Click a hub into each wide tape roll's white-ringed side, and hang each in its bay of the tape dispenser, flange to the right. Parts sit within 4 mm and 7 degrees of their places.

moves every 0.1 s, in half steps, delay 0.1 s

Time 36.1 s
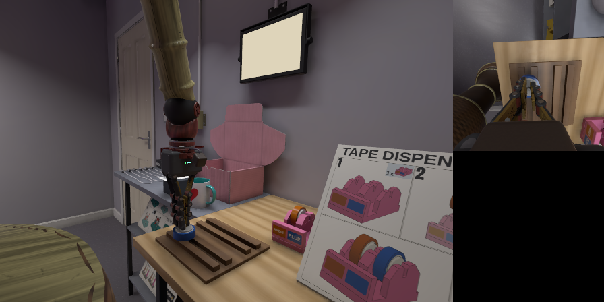C507 R473563394500600500575500566007e459405340

R500516496
R500508496
R500498496
R500486496
R499480494
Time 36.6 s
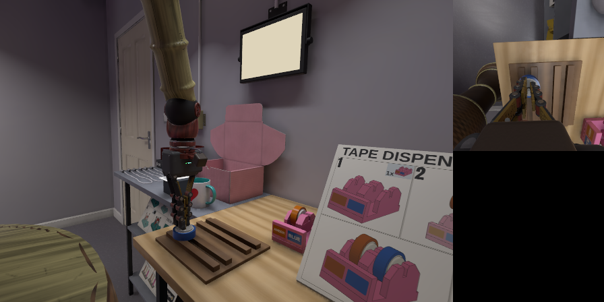C507 R473562395500600500575500566006e459405339

R499478494
R499486494
R500492496
hold
hold
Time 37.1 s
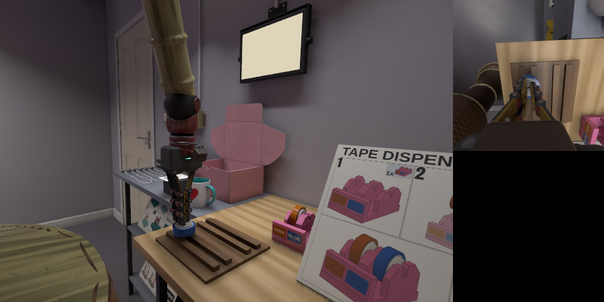C507 R473560394500600501575500566006e459403337

R500498498
R500502496
R500506496
R500508496
R500506498
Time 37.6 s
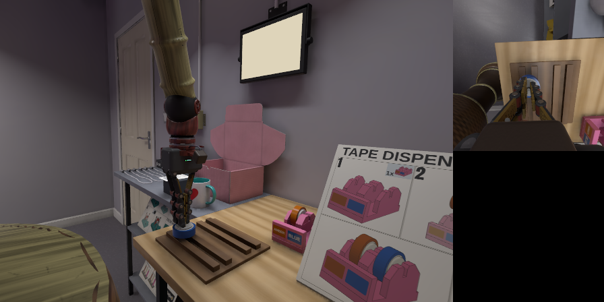C507 R473561394500600501575500566006e459403337

R500504498500500500510
R500500498500500500508
hold
hold
hold
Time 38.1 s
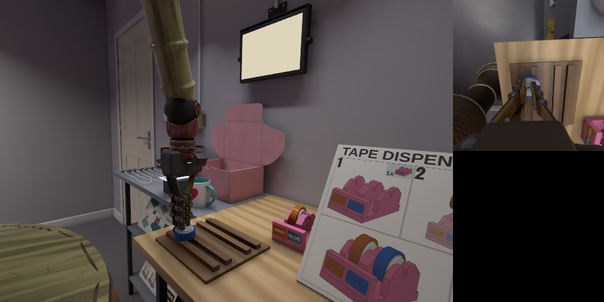C507 R473562394500600500575500566013e459405339

hold
R500496498500500500540
R500494498500500500540
R500490496500500500540
R500486496498500496540
R500484498493500493540
R498488500487500487540
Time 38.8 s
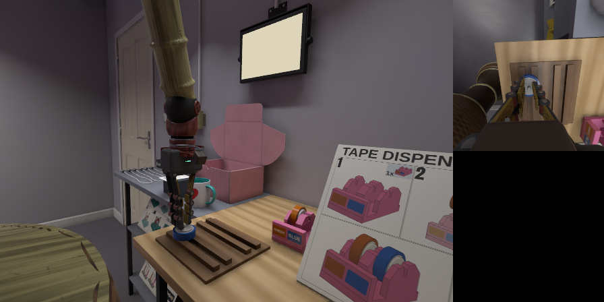C507 R473561394500600499575500566020e459404338

R498494500480500482540
R498498502474500476540
R498500502471500475534
R498502502471500475500
R498500500471500473500
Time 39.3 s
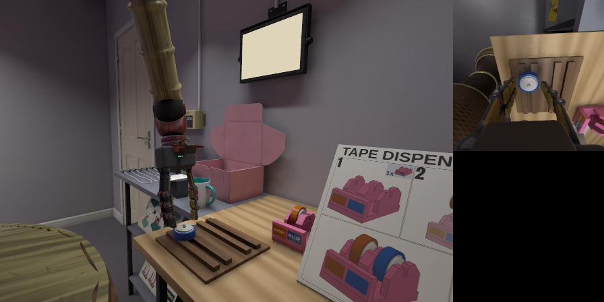C507 R472560395516597481575500566063e453408346

R498500498471500473500
R498500500473500472500
R498500502473500474500
R496500500471500475500
R496500500471500475500
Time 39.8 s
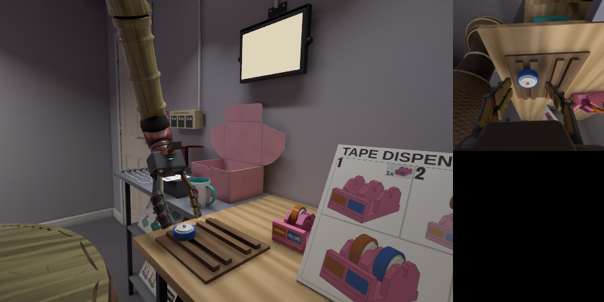C507 R472561396537583457576500566079e445421359

R496500500471500473500
R496500500473500474500
R496500500474500476500
R498500498480500482500
R500500496489500489500
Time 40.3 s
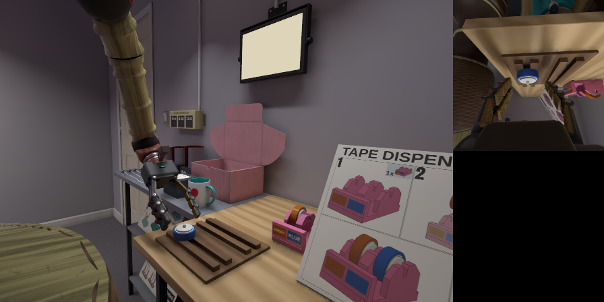C507 R471561397552560439576500565079e438439371

R502498496495500494500
R502496496498500498500
hold
hold
hold
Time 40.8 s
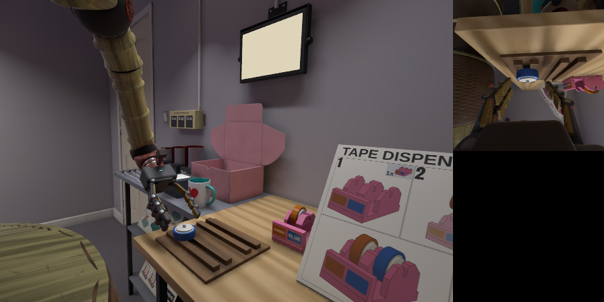C507 R471562397555553436576500565079e437444374

R500502496500500500492
R499508494
R499514494
R499520494
R499522494
R499518494500498500500
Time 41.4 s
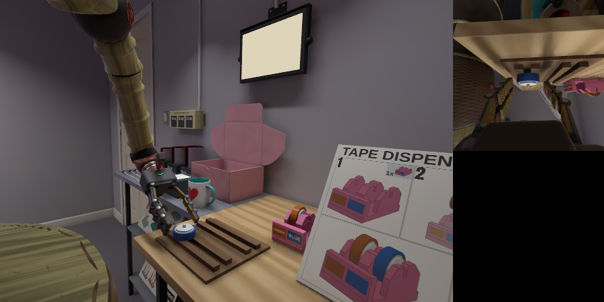C507 R471565396555553435576500565071e436446374

R500512498
R500506496
hold
hold
R500498498
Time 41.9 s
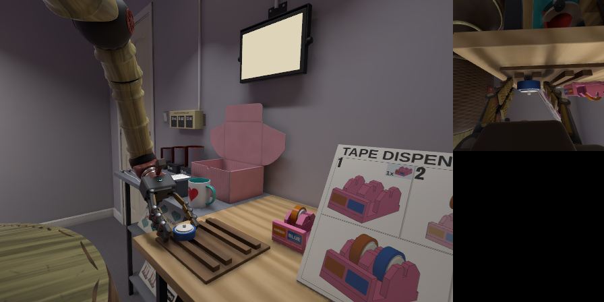C507 R470569396556553436575500566071e436449375

R500498498500500500460
R500496498500500500460
R500496498500500500460
hold
R500496496502500500460
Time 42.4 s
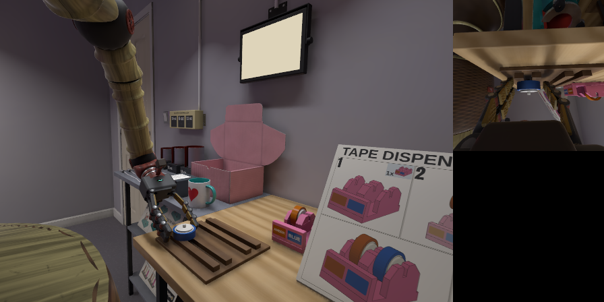C507 R470569396556552436575500566067e436449375

R502496496502500500460
R502498496500500500460
R502498498500500500490
R500498498500500500490
R500498498500500500490
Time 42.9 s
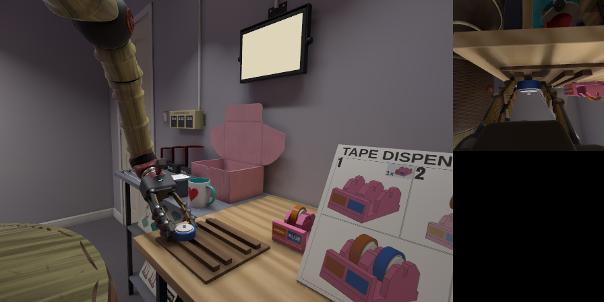C507 R471569396556553436575500566056e436449375

hold
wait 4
R500490496
R502480496
R506466499502502502500
R516458502505502506500
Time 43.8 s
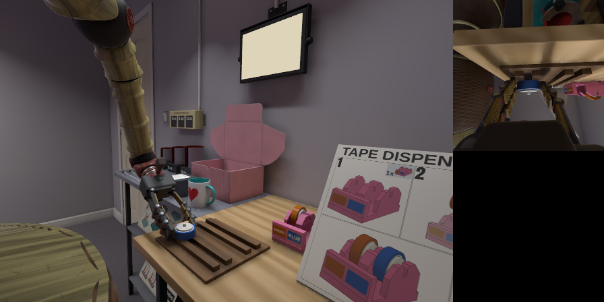C507 R471567396556553436575500566056e436448375

R539454512507506513500
R562458518510508523500
R581462526513510529500
R589464528515510531500
R591466527517510531500
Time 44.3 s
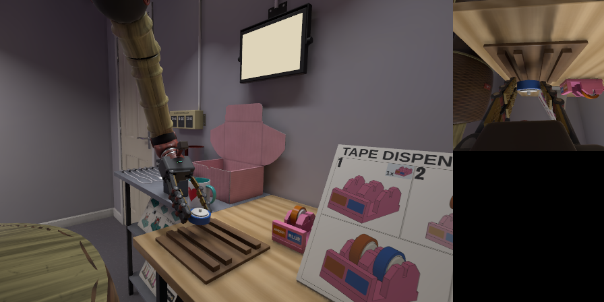C507 R480559399546563437578506563056e448436371

R591464523519510530500
R590464521521510530500
R590464519521510530500
R590466517521508530500
R590464515521508530500
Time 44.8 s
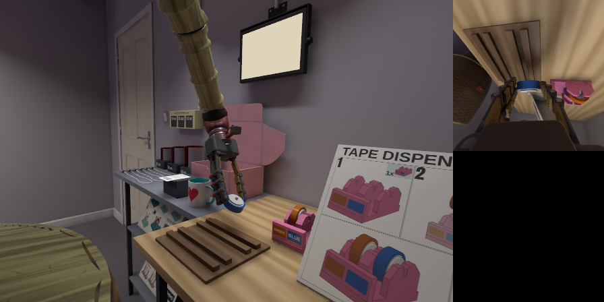C507 R507550407517583447580519557056e470427363

R588466514523508530500
R587468510523508528500
R585470506525508528500
R583472504525508528500
R578474501527508528500
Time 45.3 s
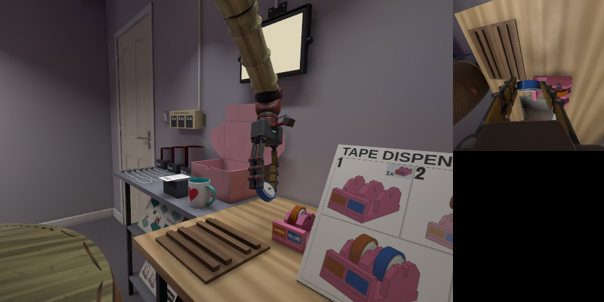C507 R530542411490593465578529556056e490425355

R576476497527508526500
R571482491527508526500
R567486488527508526500
R561496482529508525500
R554502479529508525500
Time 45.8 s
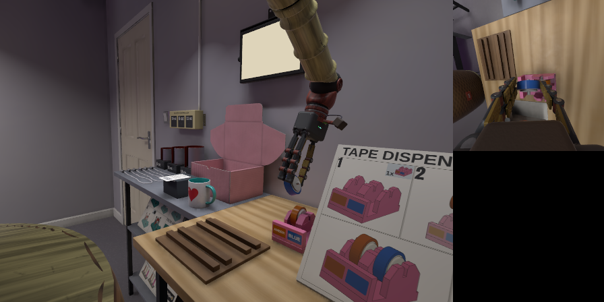C507 R548537410468594486574533558056e508429346

R545512470529508525500
R537522464528508523500
R525532463526508520500
R517534466522506516500
R508530477513504511500
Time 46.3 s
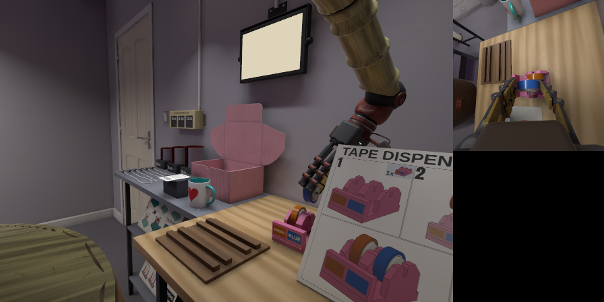C507 R561541404449585512571534561056e522436335

R503522488507502505500
R498512498
R496506498
hold
hold
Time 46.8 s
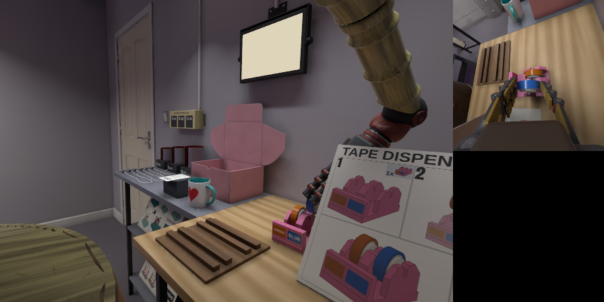C507 R563548400444580521570533563056e526440332

hold
R500498498
hold
R500500498
R500502498498500500500
R500506498
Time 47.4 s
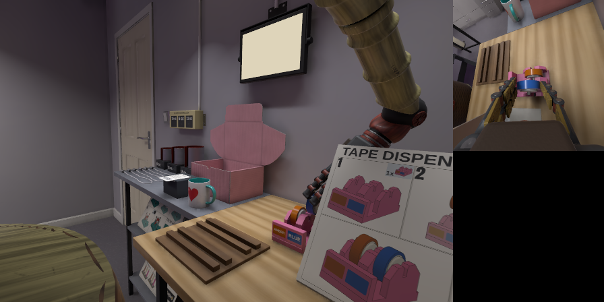C507 R563548400444580521570533563056e526440332

R498512500496500500500
R498516500
R496518500
R496522500
R496526498
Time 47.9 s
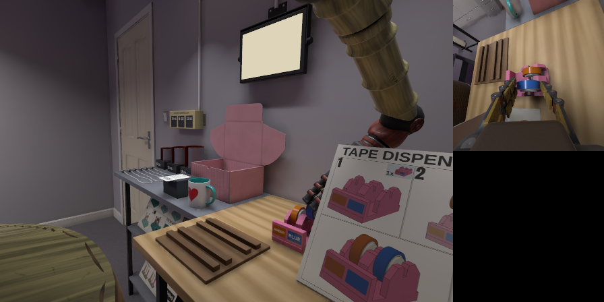C507 R563552400443580519570535562056e527444334

R498524498
R500520498
R500514498
R498508496
hold
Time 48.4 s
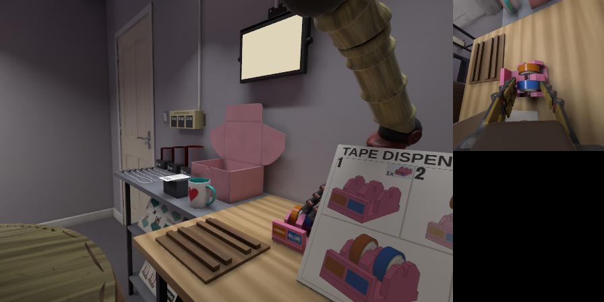C507 R563559401443580519570535562056e528448335

R498496498
hold
hold
hold
hold
hold
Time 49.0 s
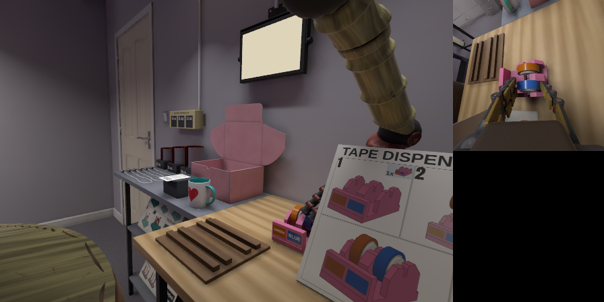C507 R563560401443580519570535562056e528449335

hold
R498496498
hold
hold
R498496498500500500514
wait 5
R498492498
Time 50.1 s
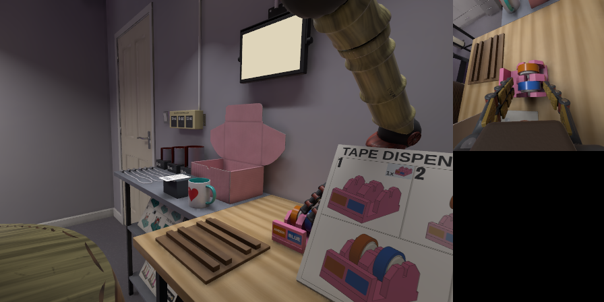C507 R562559401443580519570535562070e528448335

R500484496
R502472498
R506456497
R510442503500500500510
R517428512
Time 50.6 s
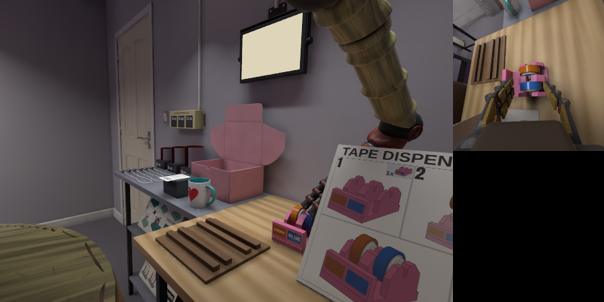C507 R563555401443580519570535562070e527446334

R522424522
R525426526
R520440522
R511458515
R505476508
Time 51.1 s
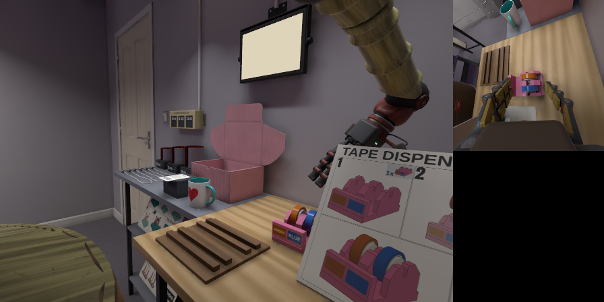C507 R569537406444580519570535562080e527444335

R500486502
hold
hold
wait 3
R500496498
hold
